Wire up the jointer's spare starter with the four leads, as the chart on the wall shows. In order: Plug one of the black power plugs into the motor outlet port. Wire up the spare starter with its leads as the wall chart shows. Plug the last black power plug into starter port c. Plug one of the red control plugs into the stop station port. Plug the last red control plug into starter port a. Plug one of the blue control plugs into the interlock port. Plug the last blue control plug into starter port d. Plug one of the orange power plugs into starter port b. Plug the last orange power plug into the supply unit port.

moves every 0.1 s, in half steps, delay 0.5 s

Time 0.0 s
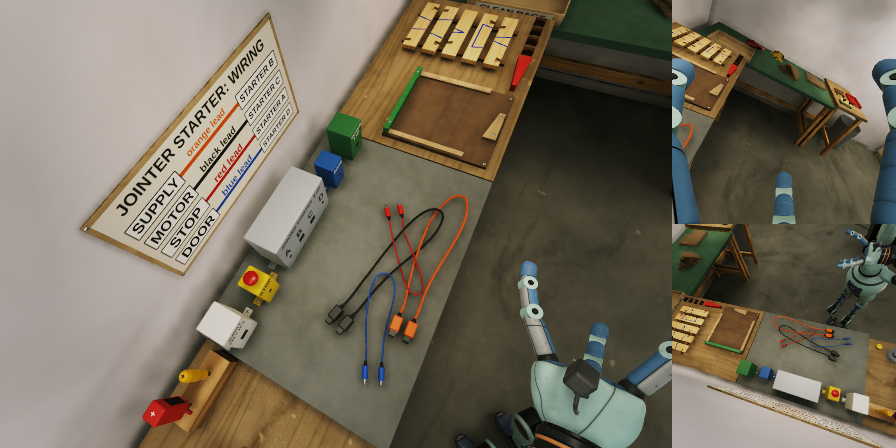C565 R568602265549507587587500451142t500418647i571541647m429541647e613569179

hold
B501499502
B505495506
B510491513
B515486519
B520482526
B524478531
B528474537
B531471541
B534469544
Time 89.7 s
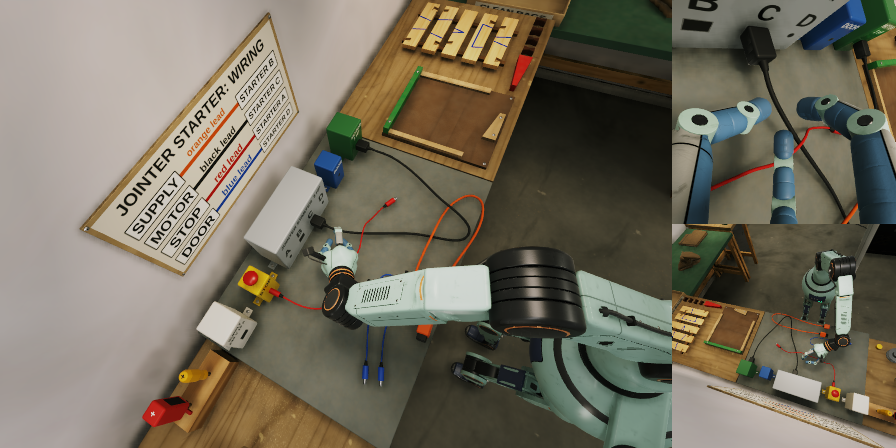C565 R482702330492557582593474527025t500479647i518510647m482510646e553610271

R535502548490536498500
R535504548490536498500
R536510547491536499500
R534518546491536499500
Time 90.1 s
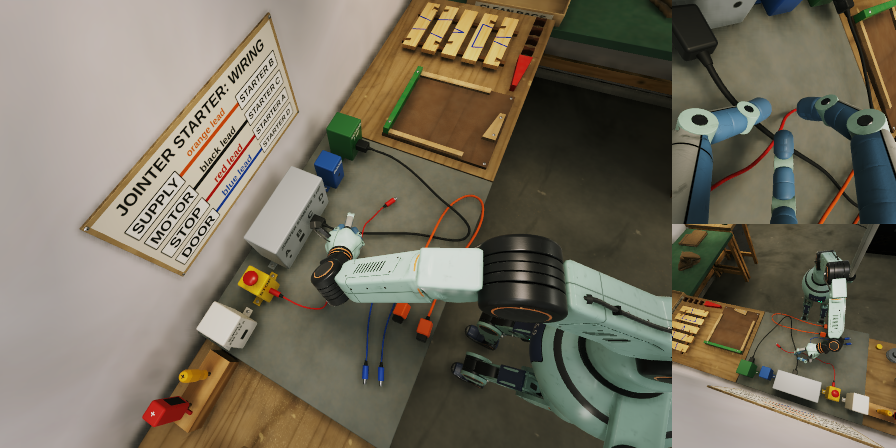C565 R491702340515563576596474502025t500479647i518510647m482510646e552614277

R532528544490536498500
R529534539490536498500
R527536538491536499500
R524536536491534499500
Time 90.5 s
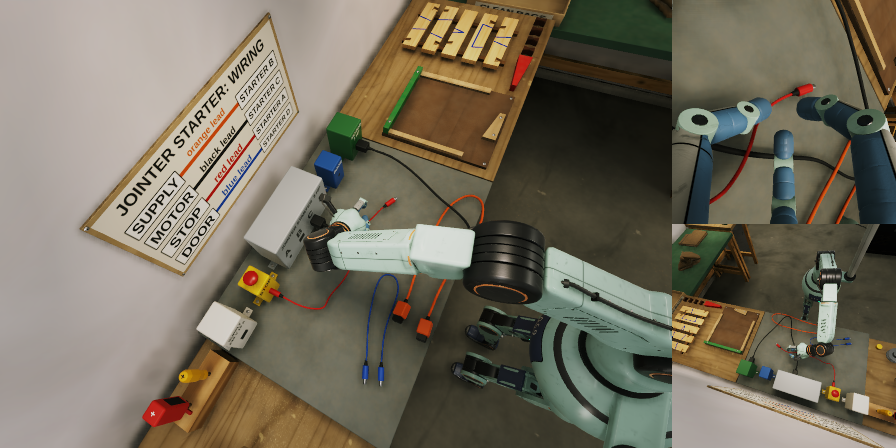C565 R499704350535568564594472479025t500479647i518510647m482510646e551622285

R519530528494526498500
R513518516496516499500
R505506506
hold
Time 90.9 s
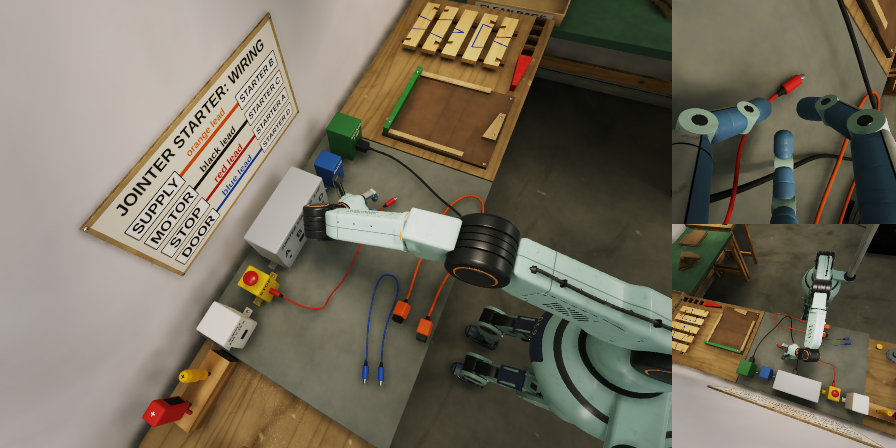C565 R505710358551572547584468456025t500479647i518510647m482510646e548637295

hold
R509508504
R522518510500496500500
R536528515500494500500
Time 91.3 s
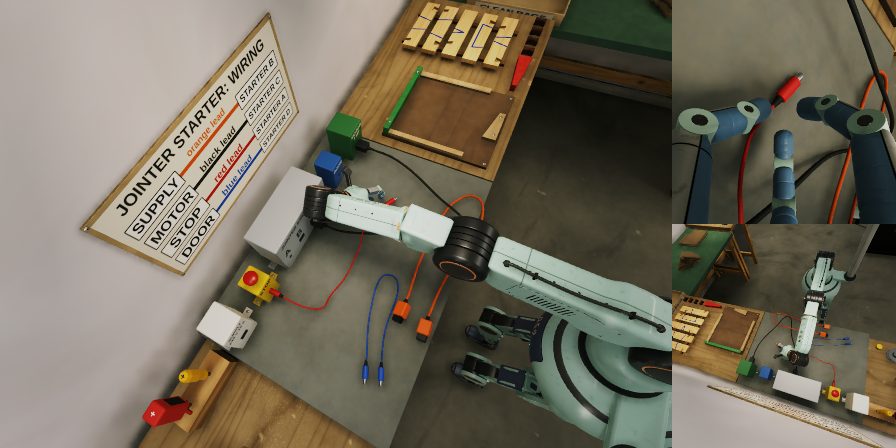C565 R509715362558573536577466446025t500479647i518510647m482510646e548652300

R543532515502492501500
R533528513
R520522509500498500500
R512520508
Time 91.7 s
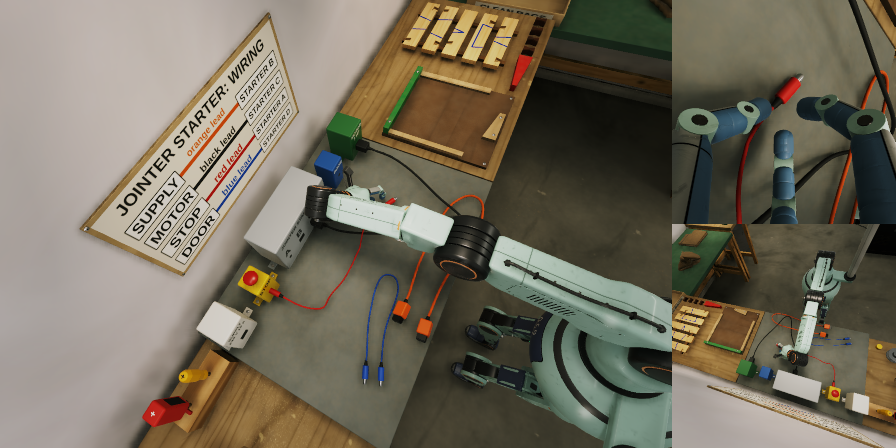C565 R511717363557573537578466447025t500479647i518510647m482510646e549648300

R508518506
hold
hold
Rt500504500i496498500m504498500
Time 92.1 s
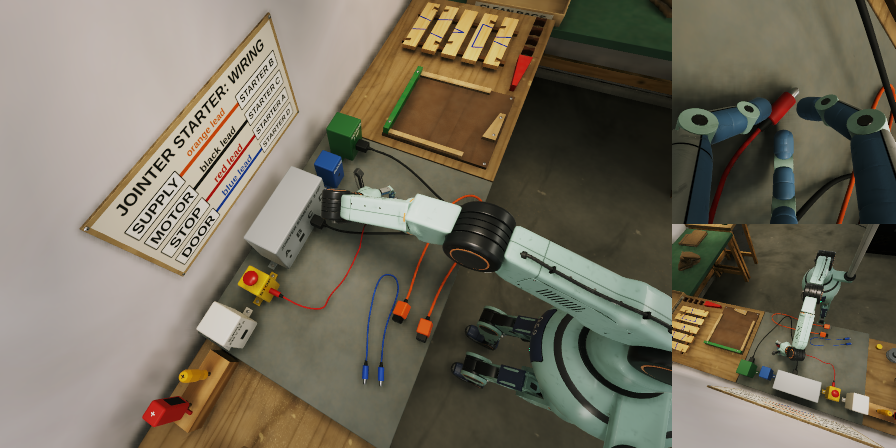C565 R518723366556573540580466450025t500479647i518510647m482510646e551640302

R500504500
R500504500t500504500i496498500m504498500
Rt500500499i498499499m502499499
Rt500502498i496498497m505496497
Rt500502499m504496497
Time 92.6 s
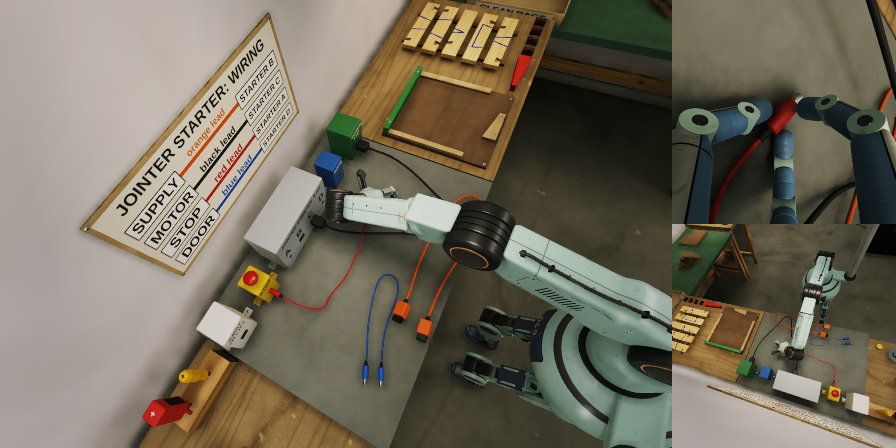C565 R519725367556573540580466450024t500480646i518510647m482510646e552641302

R500502500i497499499m503497498
Ri499500500m502497499
hold
hold
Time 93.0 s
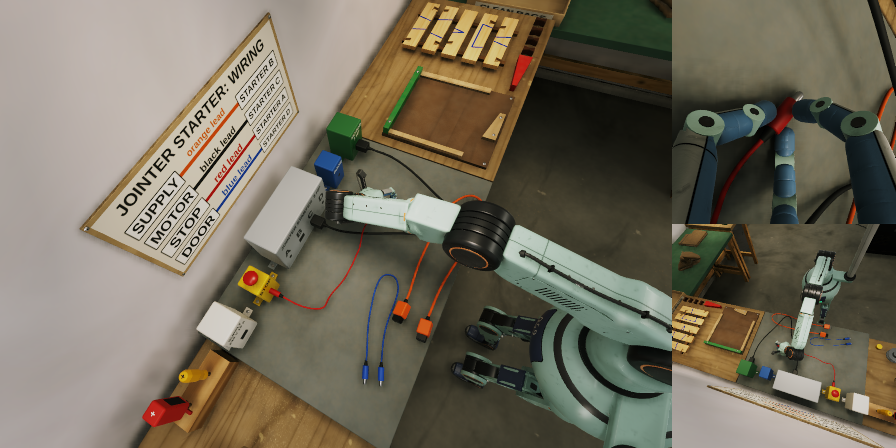C565 R519725367556573540580466450017t500484646i514508646m486509646e552641303

Ri500499500
Rt500502499i499499500m503496498
Rt500503499m503495498
R500496500
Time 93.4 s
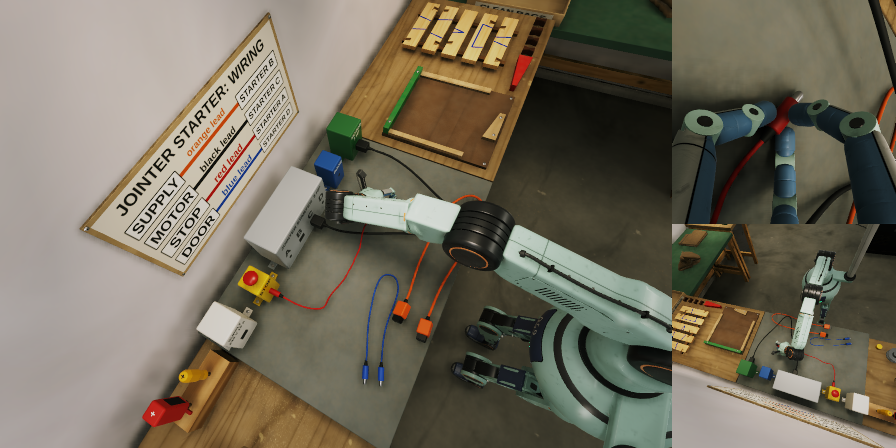C565 R519725367556573540580466450014t500484645i511507644m486509646e552641302

R500488500
R500476500t500502499m502496498
R500470500i501501501m502497499
R500468500
R500470500
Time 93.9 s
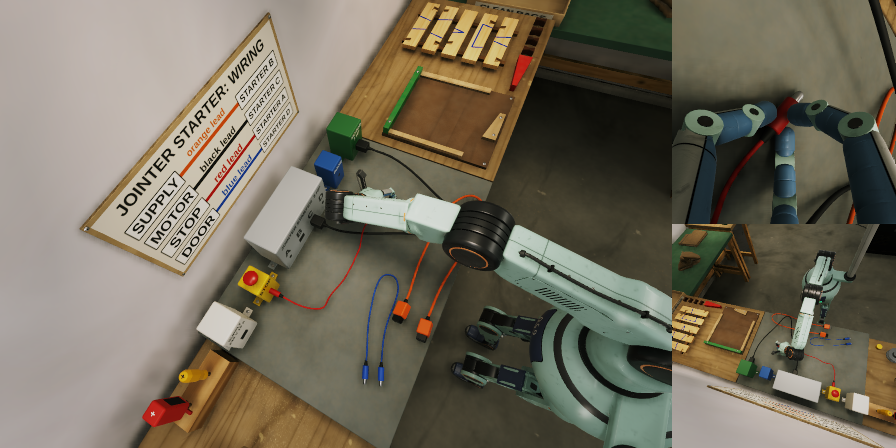C565 R519725367556573539580466450013t500484646i510506644m486509646e552641302

R500480500
hold
hold
R498496499500494500500
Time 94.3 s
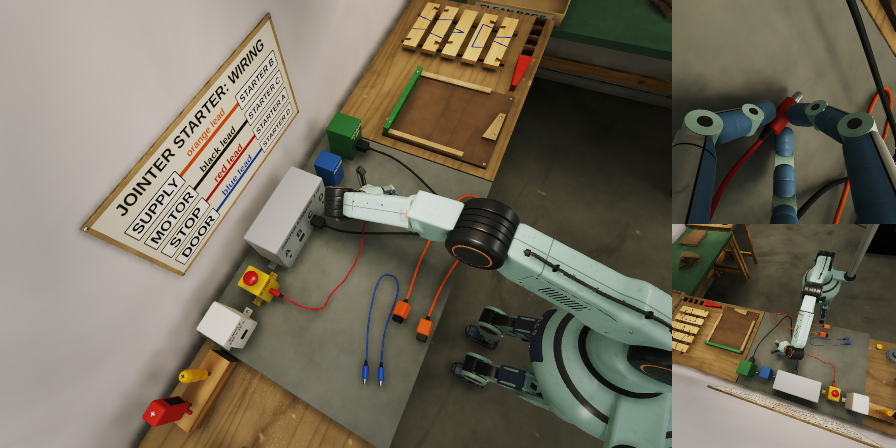C565 R519720367556573539580466450014t500484646i511506645m486508646e552637302

R496490495501486498500
R493480493503478499500
R490474490503470499500
R488470489501464498500
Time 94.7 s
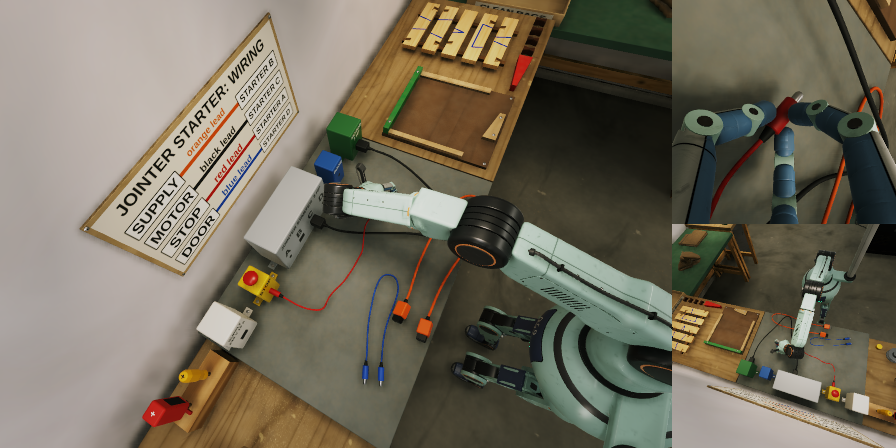C565 R519717367556573539580466450014t500484646i511507645m486508646e553636302

R488470489502462497500
R488470489504464498500
R488470489503464499500
R486472488501462498500
